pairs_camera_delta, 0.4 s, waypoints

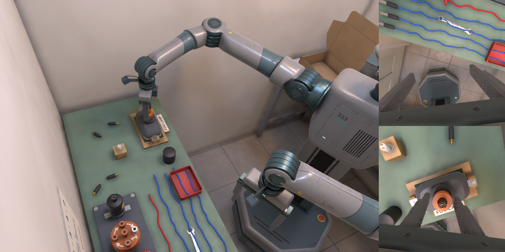R -190 -61 1295, -9 63 77, 6 -77 64, 57. L 199 263 885, -8 63 77, -76 -54 36, 128. Base. Camera 1096, 9 -63 -77

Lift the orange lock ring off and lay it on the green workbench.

R: position x=+0 y=+1 z=+2 rotation rx=-3.8 ry=+27.5 rz=+33.7 | L: position x=+0 y=+0 z=+0 | base forward=+0 left=+0 turn_left=+0.0
